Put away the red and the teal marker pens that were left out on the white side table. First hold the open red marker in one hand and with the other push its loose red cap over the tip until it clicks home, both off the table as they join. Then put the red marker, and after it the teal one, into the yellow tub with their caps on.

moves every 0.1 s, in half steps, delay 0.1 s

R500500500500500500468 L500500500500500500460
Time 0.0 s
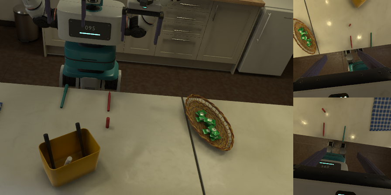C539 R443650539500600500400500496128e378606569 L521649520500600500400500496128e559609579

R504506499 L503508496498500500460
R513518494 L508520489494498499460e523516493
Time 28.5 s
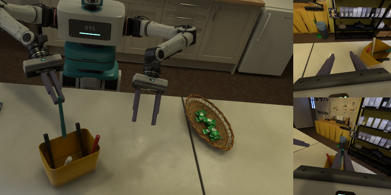C539 R458666432551534421416501446011e368642536 L532688439493563422401484496064e579652553

R505560495
R505566495
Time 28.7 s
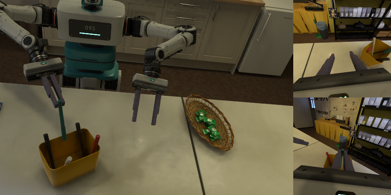C539 R458671432551534421416501446011e368644535 L532688439493563422401484496064e579652553

R503568494
R503570492
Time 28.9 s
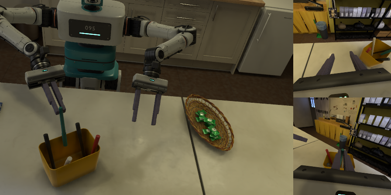C539 R459679431551534421416501446011e367649533 L532688439493563422401484496064e579652553

R505566493
R503558494
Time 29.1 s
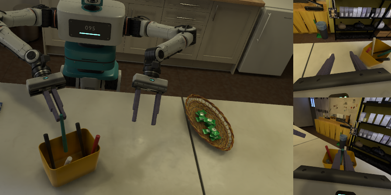C539 R459686430551534421416501446011e367655531 L532688439493563422401484496064e579652553

R503548496
R501538496
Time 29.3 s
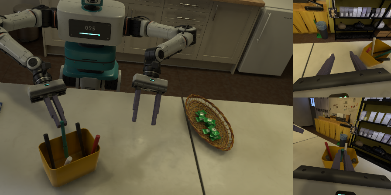C539 R460693430551534421416501446011e367660530 L532688439493563422401484496064e579652553

R502528498
R502518500
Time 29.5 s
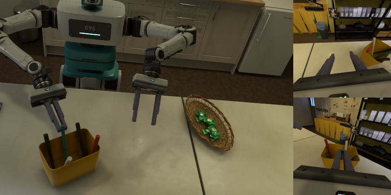C539 R460698429551534421416501446011e367664529 L532688439493563422401484496064e579652553

R502510500
hold
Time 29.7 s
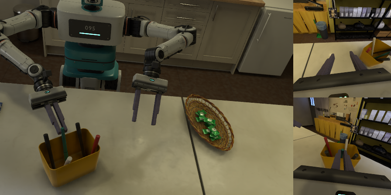C539 R460700429551534421416501446011e368666529 L532688439493563422401484496064e579652553

hold
R500506500502500500516
hold
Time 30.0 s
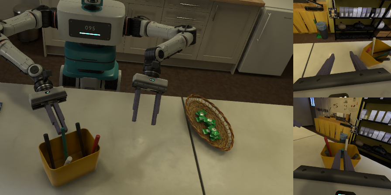C539 R460700429551534421416501446011e368666529 L532688439493563422401484496064e579652553

hold
R500500498
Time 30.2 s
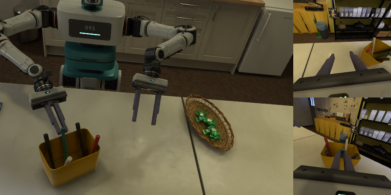C539 R460700429551534421416501446023e368666529 L532688439493563422401484496064e579652553

R500496500
R495494507
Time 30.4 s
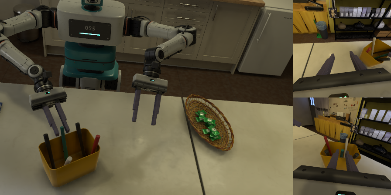C539 R460701429551535421416501446027e368666529 L532688438493563422401484496064e579652553

R489492517500500500537
R477484531
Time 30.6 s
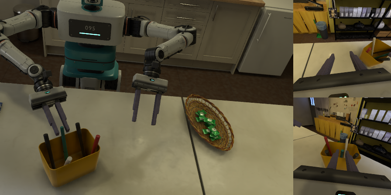C539 R460700430551535421416501446027e367666529 L532688439493563422401484496064e579652553

R467476543
R456468550
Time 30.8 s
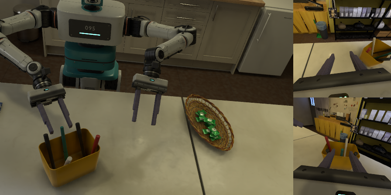C539 R457699433551535421416501446064e364665531 L532688438493563422401484496064e579652553

R448462549e444468546
R445458542e450462549
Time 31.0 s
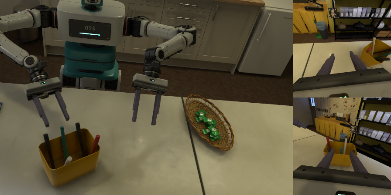C539 R452695438551534421416501446064e357663535 L532688439493563422401484496064e579652553

R448460536
R462470526
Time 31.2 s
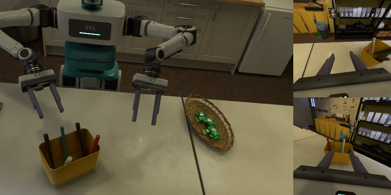C539 R446690443551534421416501446064e352659541 L532688439493563422401484496064e579652553

R477482515
R491492507
